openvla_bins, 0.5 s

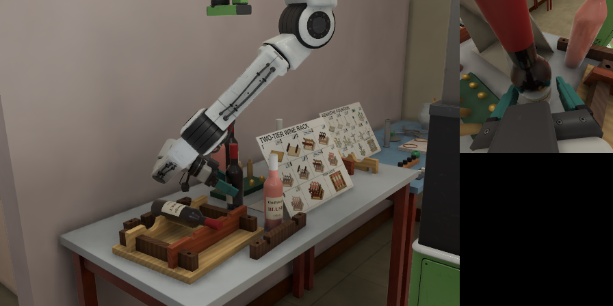R 10 111 1528, 85 49 16, 2 27 -96, 79. Base. Camera 619, -3 -96 -27

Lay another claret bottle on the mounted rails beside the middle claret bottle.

128 128 129 128 128 128 111 128 128 128
